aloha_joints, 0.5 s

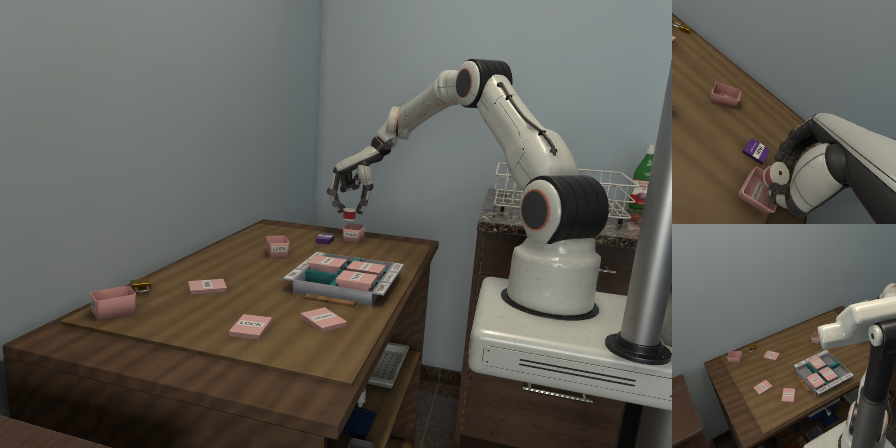R joints 52 47 64 22 62 -93, 608 -511 112, 0 0 -100, 100 7 0, 36, tips 22 36 177, 34 93 178, 9 93 178, -14 58 87, -30 56 79. Torso joints 502. Base. Camera 153 1012 459, 30 -92 -25, -95 -32 4
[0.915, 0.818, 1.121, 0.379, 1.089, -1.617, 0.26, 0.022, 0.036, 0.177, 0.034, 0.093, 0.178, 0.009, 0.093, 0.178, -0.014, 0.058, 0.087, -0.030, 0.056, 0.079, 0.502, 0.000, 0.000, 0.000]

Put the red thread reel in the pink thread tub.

[0.926, 0.802, 1.160, 0.401, 1.068, -1.645, 0.15, 0.023, 0.041, 0.176, 0.034, 0.091, 0.177, 0.009, 0.090, 0.177, -0.014, 0.058, 0.086, -0.030, 0.057, 0.078, 0.502, 0.000, 0.000, 0.000]
